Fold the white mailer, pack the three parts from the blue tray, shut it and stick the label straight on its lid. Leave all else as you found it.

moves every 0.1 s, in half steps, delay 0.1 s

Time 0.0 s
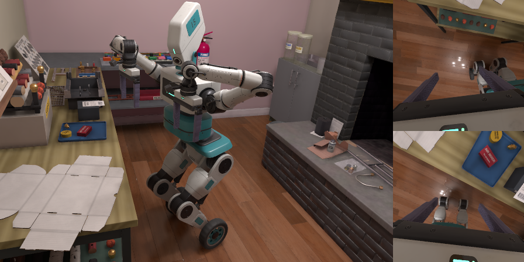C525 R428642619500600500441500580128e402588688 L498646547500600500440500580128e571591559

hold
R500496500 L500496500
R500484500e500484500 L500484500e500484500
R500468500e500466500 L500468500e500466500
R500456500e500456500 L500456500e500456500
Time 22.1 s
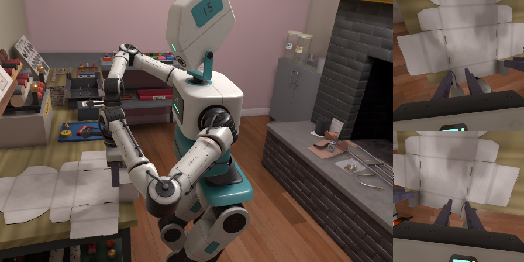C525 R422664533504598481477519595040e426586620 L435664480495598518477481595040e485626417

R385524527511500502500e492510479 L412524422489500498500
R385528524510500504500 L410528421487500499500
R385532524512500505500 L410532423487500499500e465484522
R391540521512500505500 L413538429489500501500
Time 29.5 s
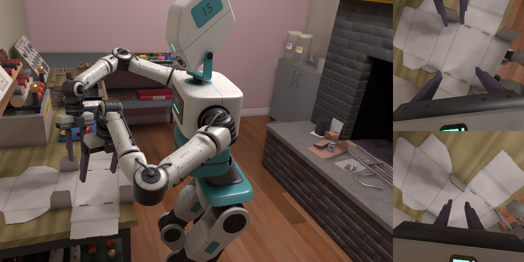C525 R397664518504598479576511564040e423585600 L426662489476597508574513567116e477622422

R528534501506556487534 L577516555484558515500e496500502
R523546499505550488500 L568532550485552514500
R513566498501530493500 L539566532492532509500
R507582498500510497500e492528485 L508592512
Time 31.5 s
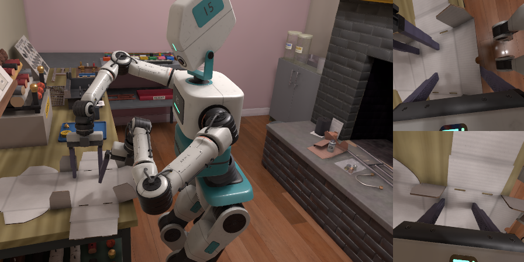C525 R404684517505598479597500522085e422589597 L437677500470595510594527522128e479628423

L455460490504498490500
L445470486505498486500
L442486487505498483500
L447510488506498481500
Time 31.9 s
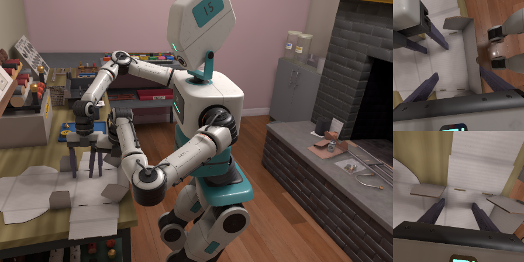C525 R404684517505598479597500522085e422589597 L429670498483598513597514522128e474624425

L457532488507498480500
L471554490505498483500
L481566494502498489500
L490564496501498493500
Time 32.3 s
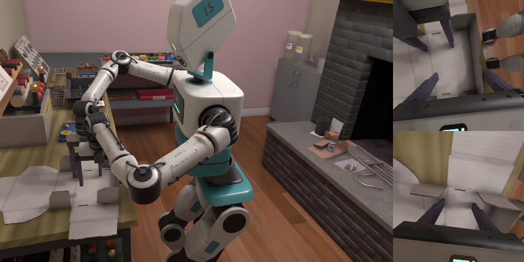C525 R404684517505598479597500522085e422589597 L423678497496598517597500523128e472626428

R500526503 L494554498500498497492
R497508503507498501500 L496532499
R492488503511498502500
R467466501514498505500
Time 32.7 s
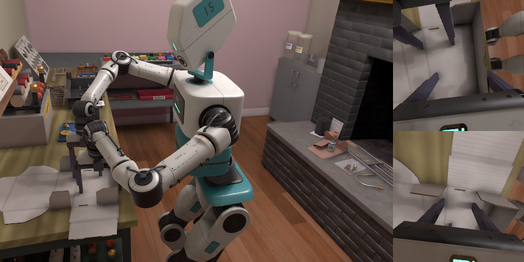C525 R404683518505598483597499523086e422589596 L422684497495598517597501524127e473630429

R445454496516498506500
R435470496517500505500
R432490496516500503500
R443500498511500502500
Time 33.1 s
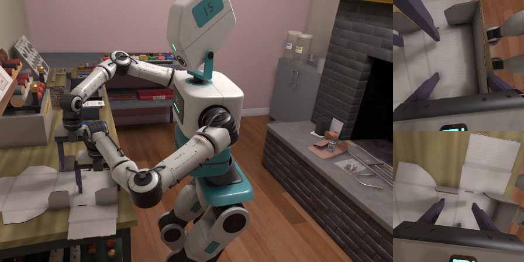C525 R390676518501600496597500523086e423588584 L422684497495599516597501524124e473630429

R459502498509500502500 L504522498502502491506
R477502499
hold
hold
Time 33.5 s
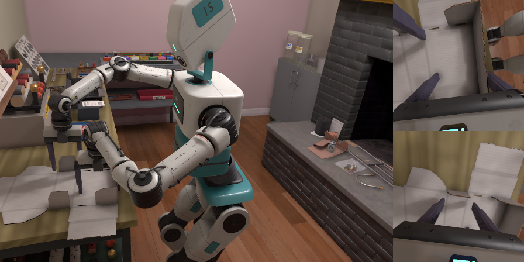C525 R385676518500600500597500523086e424591579 L422684497494598516597501524124e473630429

hold
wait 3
R497504497
R494506498
hold
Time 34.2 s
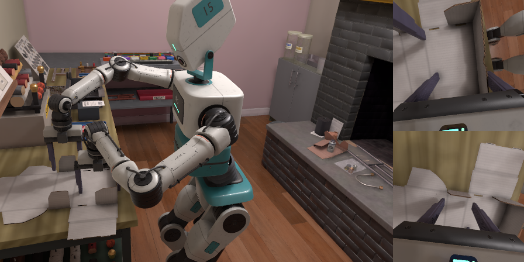C525 R385676517500600500597500523086e424591579 L422684497494598516597501524124e473630429

hold
hold
R492502509
R486502522
R485504532500502500500
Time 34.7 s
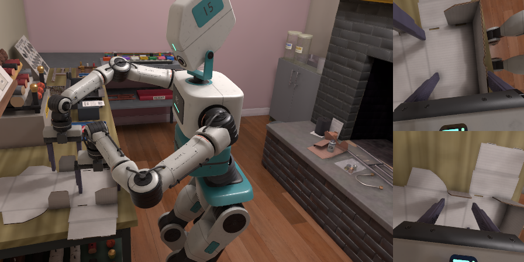C525 R384676519500600500597500523086e423591581 L422684497494598517597501524124e473630429

R491504535
R503504527
R514502515
R517492507
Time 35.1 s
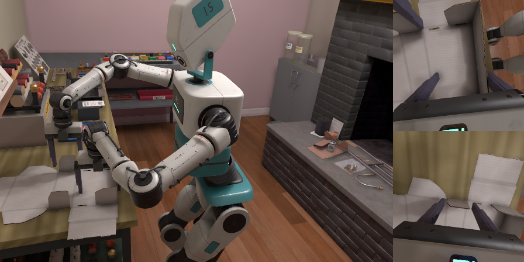C525 R384676525500600500597500522086e422590586 L422684497494598517597501524124e473630428

R517478505
R527474505
R534472506e508468515
R543478509e510468516 L503522500
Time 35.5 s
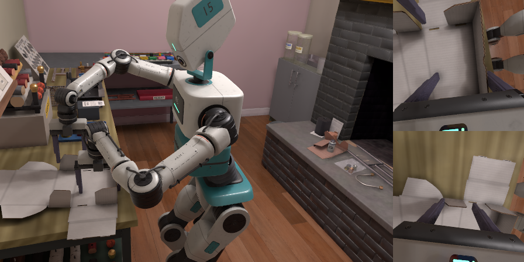C525 R388671527498600499598502522087e424583591 L422684496494598517597502523123e473630428

R549484511
R552492514
R555498514
R552506514
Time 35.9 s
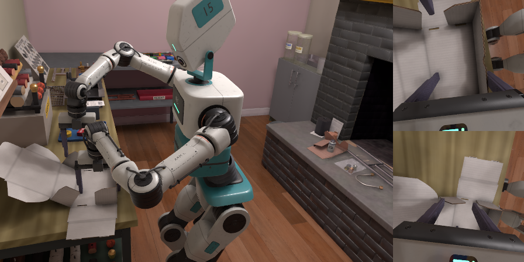C525 R397666529497600499597503522087e426577596 L422684496495598517597501523123e473630428

R548512513 L501522501502498491500
R542520510
R536524511504500493482
R527528508
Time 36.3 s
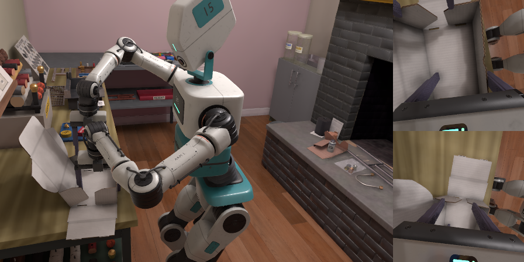C525 R405665530497600499597504522086e427574599 L422684496495598517597501523123e473630428

R517530507
R509528505
R502526504
R502526504
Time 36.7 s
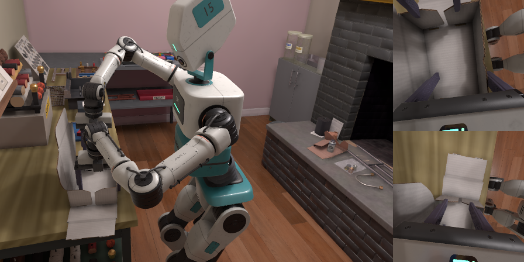C525 R409667531497600499597503522067e427574600 L422684496495598517597501523123e473630428

hold
hold
R504526504502500494497 L504514501502498491510
R506526505 L506502502504496490500
L507476498506484487500
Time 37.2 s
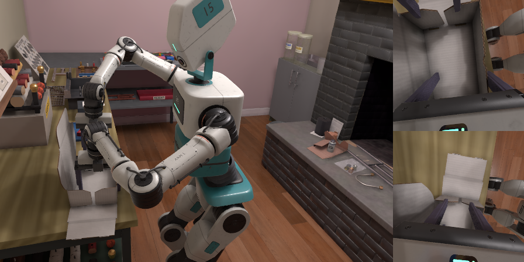C525 R409667531498600499597502522067e427574600 L422684496495598517597501523123e473630428

L505448491509470484500
R504524504 L505416483513456482500e505464483
L504402471514446481460e510456477
L506414444514444481460
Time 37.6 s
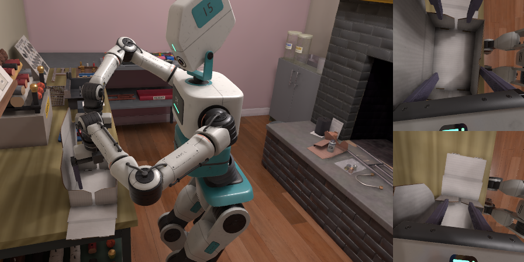C525 R409667531499600500597501522063e427574600 L423670494500597523588488547128e473626426

L506438417516442482460
L506468396516440482460
L510492386514442481460
L513512383514442481460
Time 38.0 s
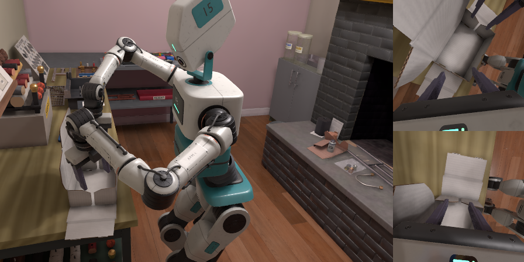C525 R409667531499600499597501522063e427574600 L425659475500594535556471578075e483621417

L516526386516442482460
L517536390516442482460
L519544391514442481476e575494476
L518556398513444482500
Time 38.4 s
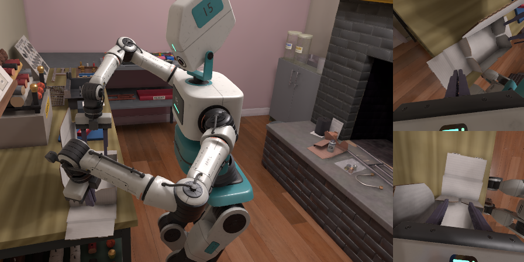C525 R409667531499600500597501522063e427574600 L428664449495589545512456589000e501622408

L514570411510450485500
L508586446506470490500
L503594479
L499582499
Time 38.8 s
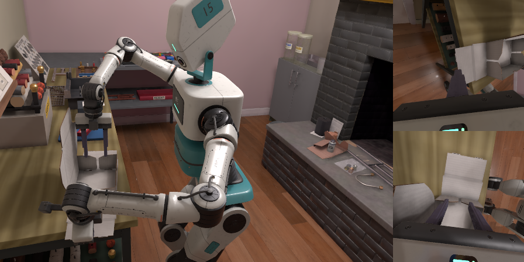C525 R409667531499600500597501522063e427574600 L431681434490586550482449584000e513623406

L497558503
L497530503
hold
L497502500
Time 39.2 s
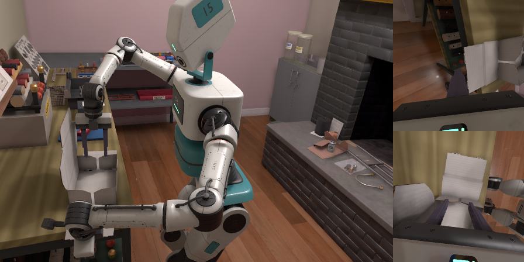C525 R409667531499600500597501522063e427574600 L431691434490586549482450585000e512627406

hold
L497502503
L492500512
L488500519500502500500
L490496518
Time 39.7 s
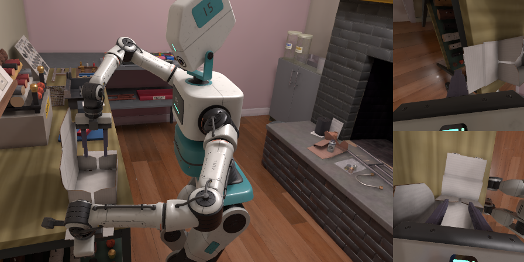C525 R409667531499600500597501522063e427574600 L430691436490587549482450585000e511627407

L496490510
L499474504496500499500
L499456504491500498500
L496440510489500498500
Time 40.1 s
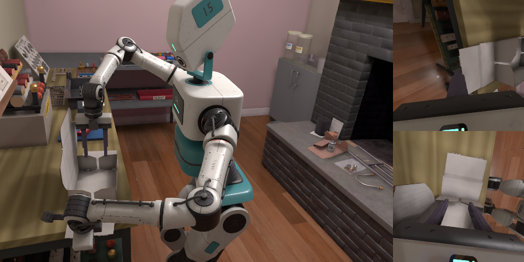C525 R409667531499600500597501522063e427574600 L430687437490588547483452586000e511625406

L495432514484500497500
L494428522478500494500
L492428527471500493500
L489430536465500491500e438470512
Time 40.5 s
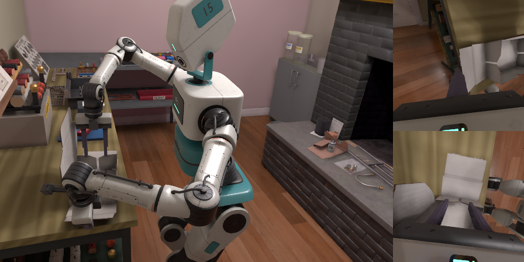C525 R409667531499600500597501522063e427574600 L429674440493593536482463591000e507622406

L486432546463500491500
L484438558463500491500e410462532
L483448568467500492516e414444536
L482462572480500496500e430438534
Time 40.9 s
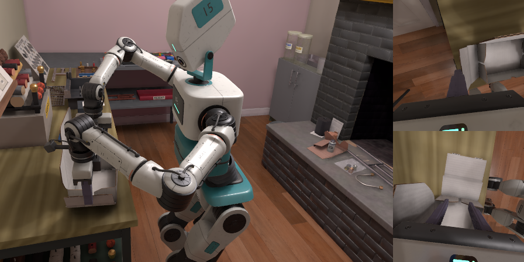C525 R409667531499600500597501522063e427574600 L427657452499600506480494598000e487611414

L482476575493500499540e450448533
Re500506497 L483490570e458470527
L484502563503500500540
L488512550503500500535
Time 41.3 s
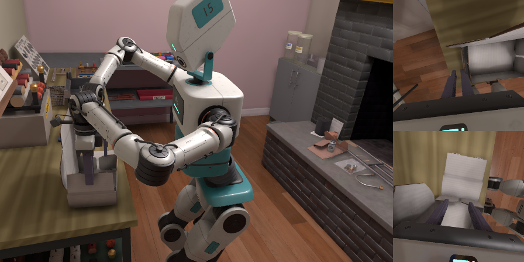C525 R409667531499600499597501522063e427574599 L424652466500600499480501598025e479604419

L489522536
L490532529
L493540523
L494550519
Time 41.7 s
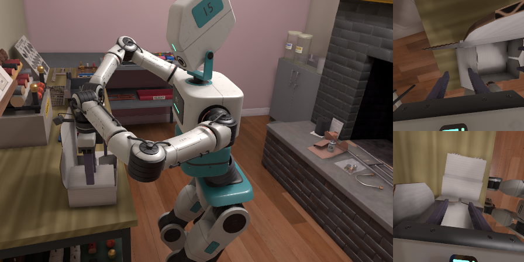C525 R409667531499600500597501522063e427574599 L422658475500600500480500598060e473607424

L495558514500500500490
L496560510
L495556509501500499480
L498550506
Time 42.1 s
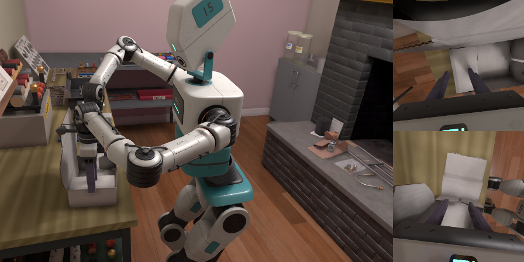C525 R409667531499600499597501522063e427574599 L421668478499600500480500598060e472611424

L499546499499500499492
L500544497496500499500e499508501
L500542497494500498493
L501532493494500498500
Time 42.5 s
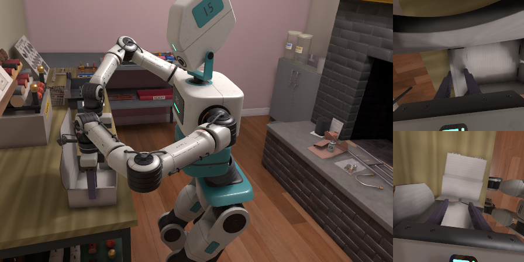C525 R409667531499600500597501522063e427574599 L421676478500600498480502598035e472614425

L501524493496500499470
L502516491
L501514490
L502514489499500499500
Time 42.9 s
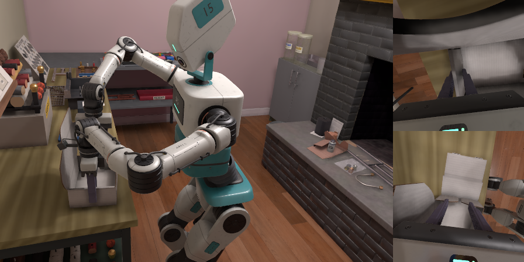C525 R409667531499600500597501522063e427574599 L421679476500600499480501598022e473615424

L502514489501500501500
L502514489503500500500
R503524505 L502514489501500499500
L502514491499500499500
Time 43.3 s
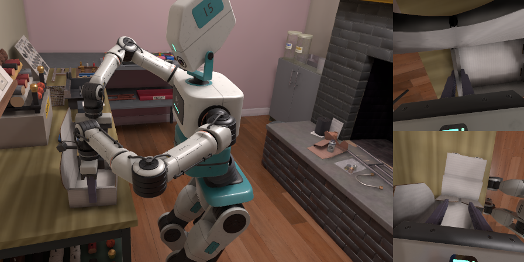C525 R409667531499600499597501522063e427574599 L422679475499600504480495598011e477616421

hold
hold
L501516496496500499497
L500518497491500498500
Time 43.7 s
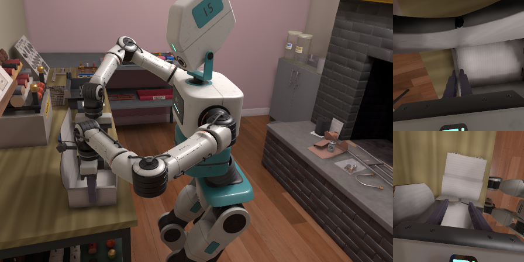C525 R409667531499600499597501522063e427574599 L422679475499600503480497598010e476616421

L500526497491500498500
L500532497494500498500
L500532497
hold
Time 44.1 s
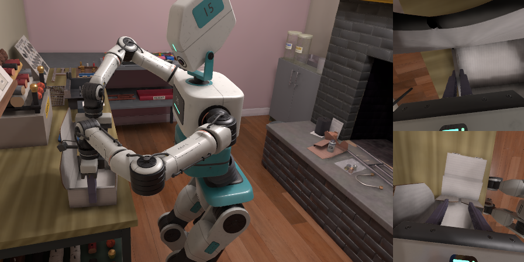C525 R409667531499600499597501522063e427574599 L422679475499600498480502598010e474616423

L501530499
hold
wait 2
R503496505493476502500 L501518499500500497495
R502470510486454507460 L501510499504500498500
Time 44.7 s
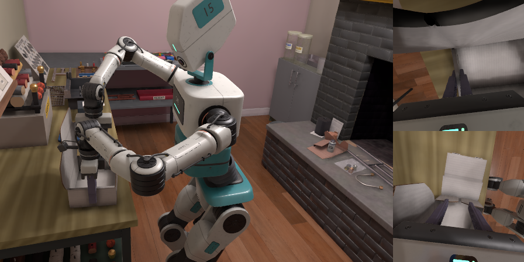C525 R410667531499600499597502524063e428574602 L422680475499600498480502598009e475616423

R493456523482444511460 L501508499
R488458543481440513460
R484478563481438513460e522520621 L501508499503500497500
R483496573481438513500e527538620 L501506499507500498500
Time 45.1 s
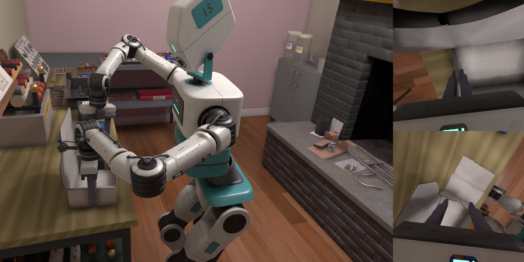C525 R409660537494599486581513558064e430574617 L422680475499600500480500598009e475616422

R482508575481438513460e534554616 L501506499507500498500
R483514573479436511476e540562605 L501506499507500498500
R483522573481436513500 L501506499507500498500
R483530570481438513500 L500506497508500499500
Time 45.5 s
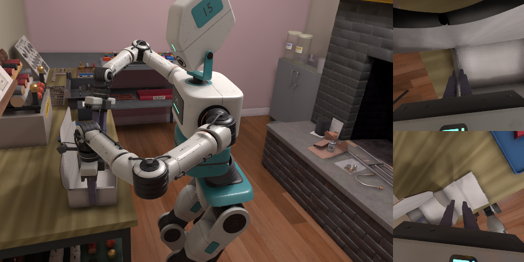C525 R405661555496594465538533586024e441589648 L422680475498600504480495598009e478616420

R483534568481438513500 L500506497507500498500
R484542563482440511500 L500506497507500498500
R489558549486452509500
R493572532491466508500 L501506499
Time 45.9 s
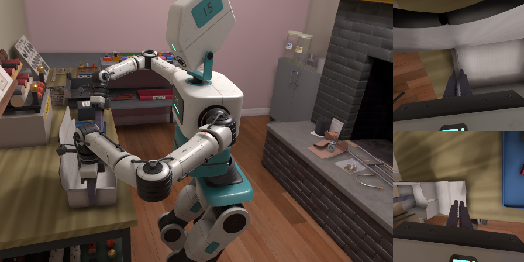C525 R402669570507588453495548588000e448600657 L422680474497600509480491598009e480617419

R495568512495482506500e494520498
R499556499500494503500e488506489
R501532496e491502492
R500510497
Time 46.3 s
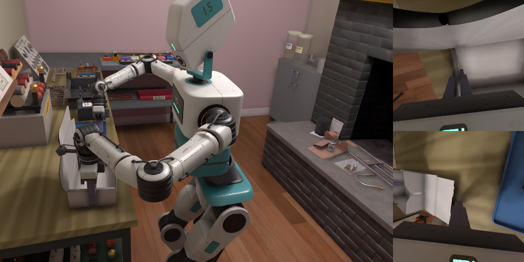C525 R402681572510586451483550585000e446603656 L422680474497600509480491598009e480617419

hold
R500502500500500500500
hold
hold
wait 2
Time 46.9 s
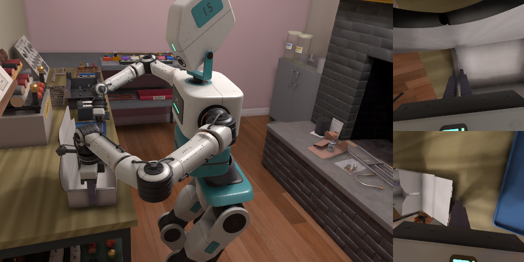C525 R402682572510587451483550585000e446603656 L422680474497600509480491598009e480617419

R500500500
R500498500
hold
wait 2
R503504487
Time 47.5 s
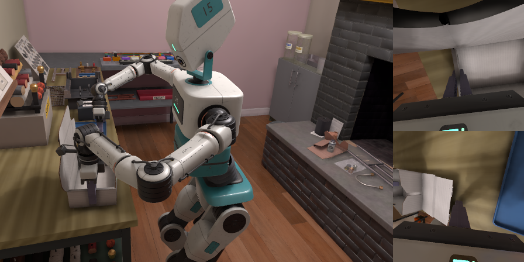C525 R402682572510587451483550585000e446603656 L422680474497600509480491598009e480617419

R506508476
R504504480 L501508499500500497500
R501494487 L500508500496500496500
R499476492507500501500 L501510501491500495500
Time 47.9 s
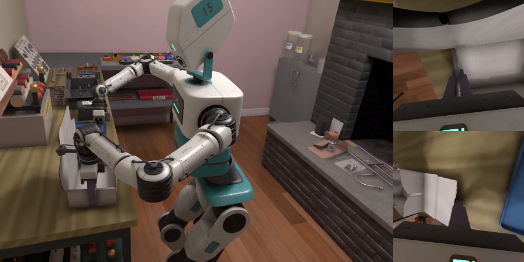C525 R403683568510587451483550585000e445603655 L422680474497600508480491598009e480617419

R501458490516500503500 L501512501488500495500
R503440481524500506500 L501512501491500495500
R504430474533500508500e469436451 L500512500494500495500
R506426463540500509500
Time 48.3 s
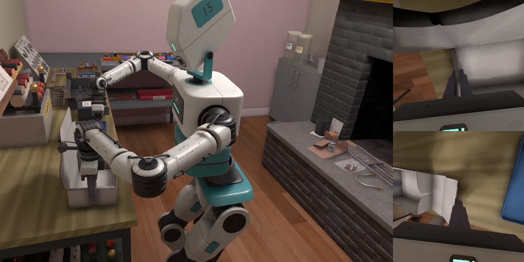C525 R404672565507593464482537591000e442598651 L422680475498600500480500598009e476616422

R509428454543500509500 L501512499
R511436443540500509500
R513446434534500506516
R515462425519500503500e481452395
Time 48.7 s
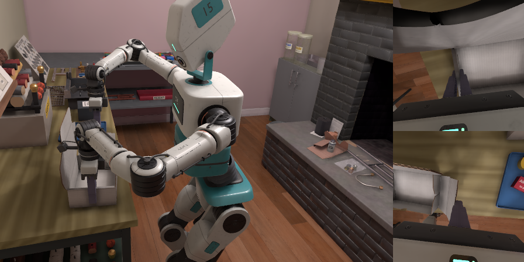C525 R406656553500600497480503598000e431578624 L422680475499600499480500598009e475616422

R516476421506500502540
R514490427500500500500
R513502437499500499540
R508512451499500499522
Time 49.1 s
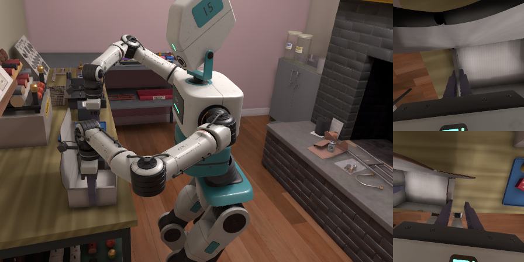C525 R409653537500600501481499598056e428574608 L422680475499600499480500598009e475616422

R505520461
R504530469
R503540476
R503550481
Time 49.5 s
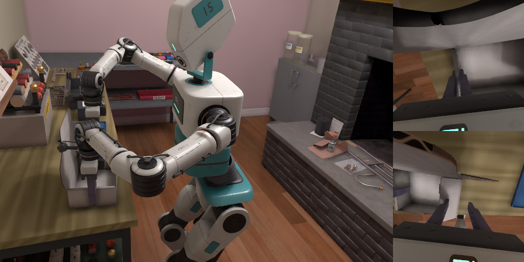C525 R411657531500600501480499598060e427576603 L422680475499600499480500598009e475616422

R502558486500500500490e492518482
R501560490
R501556490500500500480
R500550494
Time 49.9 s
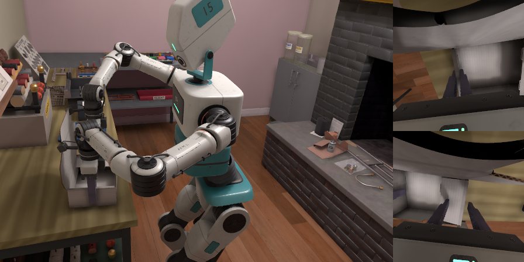C525 R411670527500600500481500598042e424581598 L422680475499600499480500598009e475616422

R499546499500500500493
R497546503503498500500
R499542504506498500492
R498532509507500501500
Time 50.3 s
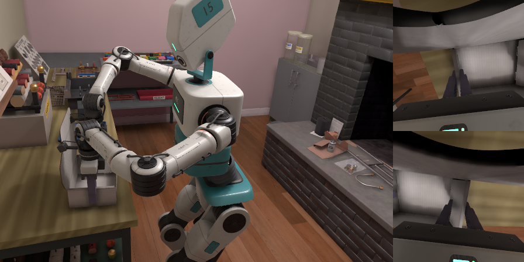C525 R411678529499600503480497598030e423585597 L422680475499600499480501598009e475616422

R499522507506500500470
R498514509
R498514511
R498512511503500500500
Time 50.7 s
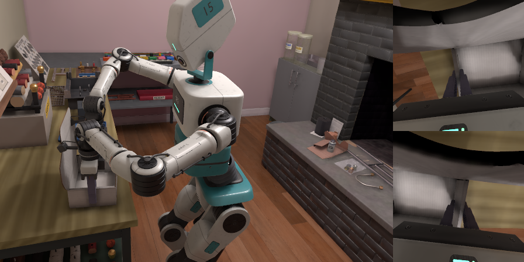C525 R410679530499600501480499598022e423586598 L422680475499600499480501598009e475616422

R498512511499500499500
R498512511499500499500
R498512511499500499500
hold
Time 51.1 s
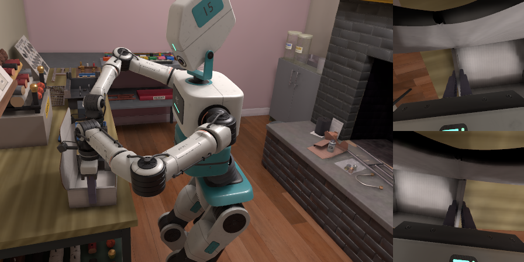C525 R410679531500600495480505598014e423586603 L422680475499600499480500598009e475616422

hold
hold
R499514504506500500497
R499518504510500501500
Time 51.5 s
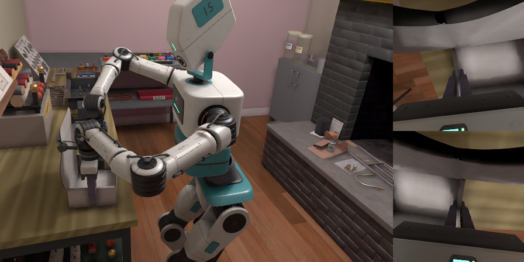C525 R410679531500600497480503598010e423586603 L422680475499600499480500598009e475616422

R500524503510500501500
R500532503507500501500
hold
R500528503
